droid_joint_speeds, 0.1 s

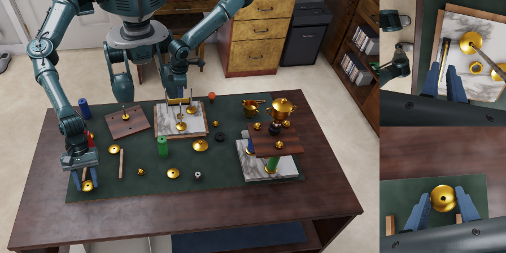R joints 74 32 -91 46 -106 47 25, 693 -336 43, 47 -5 -88, -7 -100 2, 41. L joints 99 23 -118 103 -86 65 151, 419 75 94, -2 0 -100, 97 -25 -2, 13. Torso joints 408. Base. Camera 1287 -169 925, -62 20 -76, 31 95 -1

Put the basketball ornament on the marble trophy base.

[0.22, 0.32, -0.17, 1.27, -0.51, 0.37, 1.02, 0.70, 0.05, 0.83, 0.01, 0.22, 0.08, 0.04, -1.72, 0.88, 0.000, 0.000, 0.000, 0.00]
